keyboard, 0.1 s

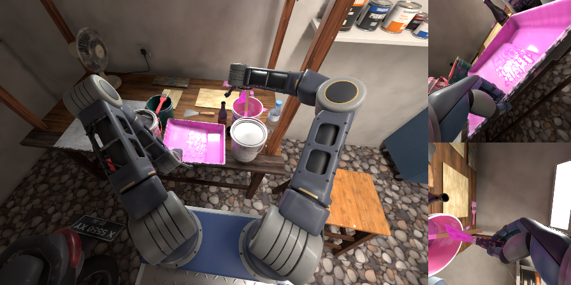R 146 510 717, 54 79 31, -31 -16 94, 10, tips 13 26 104, 18 48 105, 2 48 105, -10 45 102. L -176 789 447, -7 100 1, -2 1 -100, 4, tips 13 -29 104, 17 -45 105, 4 -46 105, -10 -45 102. Camera 863, 0 81 58, 100 0 0

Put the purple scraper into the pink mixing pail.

R> d3 f1 w3 k1 e1 x10 L> x4
